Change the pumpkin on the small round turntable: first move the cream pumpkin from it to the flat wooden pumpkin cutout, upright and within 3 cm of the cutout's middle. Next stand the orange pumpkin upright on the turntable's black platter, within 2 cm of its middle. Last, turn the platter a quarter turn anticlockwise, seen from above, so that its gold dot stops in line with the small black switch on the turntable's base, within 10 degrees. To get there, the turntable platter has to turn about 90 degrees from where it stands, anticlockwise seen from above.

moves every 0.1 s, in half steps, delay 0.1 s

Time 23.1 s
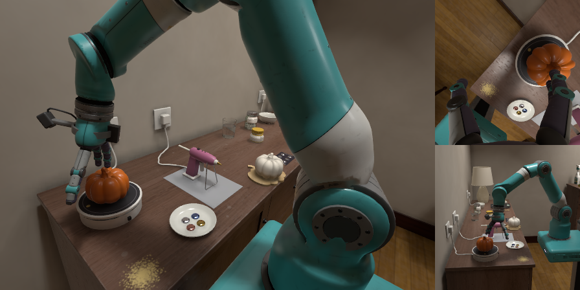C524 R444563334485598491489508599106t500430618i510569620m490568620e509480318

R487560447494508482500
R490564475494508484500
R495552497494506490500
R497536510497502495500
R500518508
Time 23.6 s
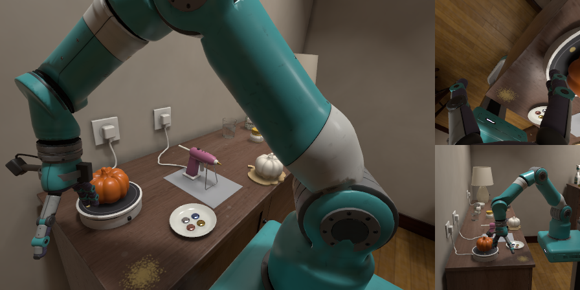C524 R441578322500599486498514599106t500430618i510569620m490568620e497488316

hold
hold
R499500502
R499502502
R500508506
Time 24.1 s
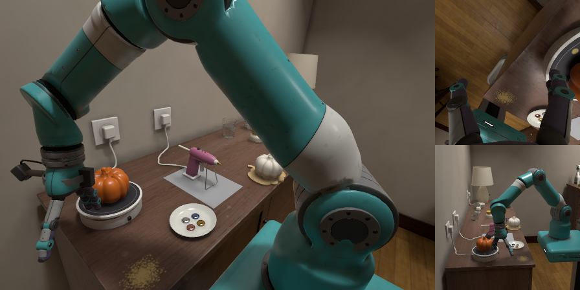C524 R441581323500599486498514599106t500430618i510569620m490568620e495489317

R501516511
R501524513
R499526510
R498524506
R501518504
